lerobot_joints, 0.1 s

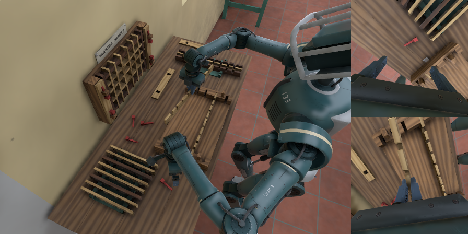R joints 84 20 -80 85 -96 99 -13, 493 -63 187, -1 -3 -100, -97 23 0, 9. L joints 89 70 -91 109 -91 88 -113, 420 340 170, 0 0 -100, 48 -88 0, 110. Torso joints 413. Base. Camera 285 689 1039, 21 -55 -81, -93 -37 1
{"right_j1.pos": 84.1, "right_j2.pos": 19.9, "right_j3.pos": -80.4, "right_j4.pos": 84.8, "right_j5.pos": -96.4, "right_j6.pos": 98.8, "right_j7.pos": -13.0, "right_grip.pos": 8, "left_j1.pos": 89.2, "left_j2.pos": 70.2, "left_j3.pos": -90.8, "left_j4.pos": 109.1, "left_j5.pos": -90.6, "left_j6.pos": 88.5, "left_j7.pos": -112.5, "left_grip.pos": 100, "t1.pos": 412.6, "forward.pos": 0.0, "left.pos": 0.0, "turn_left.pos": 0.0}

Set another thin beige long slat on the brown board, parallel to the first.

{"right_j1.pos": 83.4, "right_j2.pos": 12.6, "right_j3.pos": -82.2, "right_j4.pos": 80.1, "right_j5.pos": -97.9, "right_j6.pos": 96.8, "right_j7.pos": -20.4, "right_grip.pos": 0, "left_j1.pos": 89.3, "left_j2.pos": 70.1, "left_j3.pos": -90.8, "left_j4.pos": 109.2, "left_j5.pos": -90.6, "left_j6.pos": 88.5, "left_j7.pos": -112.4, "left_grip.pos": 100, "t1.pos": 412.6, "forward.pos": -0.1, "left.pos": 0.1, "turn_left.pos": 0.0}
